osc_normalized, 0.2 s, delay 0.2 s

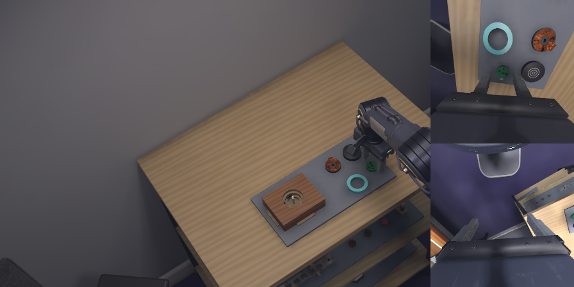R 377 9 252, 0 0 -100, 0 100 0, 110. L 513 409 44, 0 0 -100, 87 50 0, 50. Camera -468 697 1563, 60 8 -80, -10 -98 -18

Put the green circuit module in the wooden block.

[0.000, 0.000, 0.000, 0.000, 0.000, 0.000, -1.00, 0.003, 0.000, -0.039, 0.000, 0.000, 0.000, 0.10]
